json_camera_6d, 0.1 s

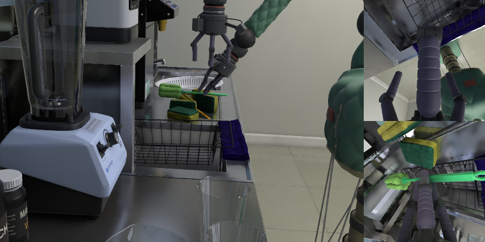R 82 -113 1729, -60 77 23, 80 58 15, 17. L 88 -174 1397, -4 96 28, 7 -28 96, 102. Camera 716, 4 -96 -28
{"right": {"position": [0.082, -0.113, 1.729], "rotation": [0.018, -0.272, 0.962, 0.802, 0.579, 0.148], "gripper": 0.017}, "left": {"position": [0.088, -0.174, 1.397], "rotation": [-0.997, -0.055, 0.052, 0.066, -0.279, 0.958], "gripper": 0.102}}

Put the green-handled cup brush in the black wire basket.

{"right": {"position": [0.057, -0.093, 1.671], "rotation": [-0.165, -0.272, 0.948, 0.776, 0.557, 0.295], "gripper": 0.000}, "left": {"position": [0.088, -0.174, 1.397], "rotation": [-0.997, -0.055, 0.052, 0.065, -0.280, 0.958], "gripper": 0.102}}
